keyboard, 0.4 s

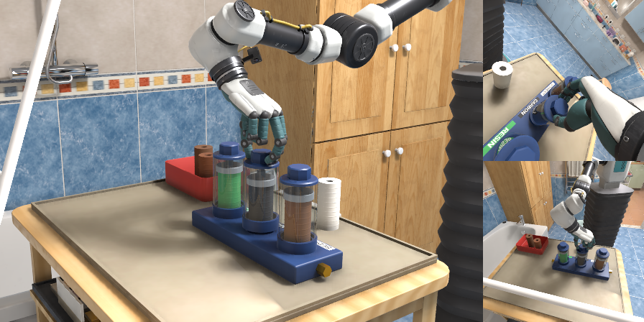R 37 252 1018, 0 100 0, 77 0 -64, 35, tips 16 20 125, 24 70 126, 6 71 125, -10 41 66, -22 39 60. Base. Camera 1244, 0 25 97, 100 0 0

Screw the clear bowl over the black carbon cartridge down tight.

> a1 f1 w2 e18 x22 thumb 5 39 -20 index -3 -23 -10 middle -1 -18 -9 ring 0 0 -5 little 1 0 -2
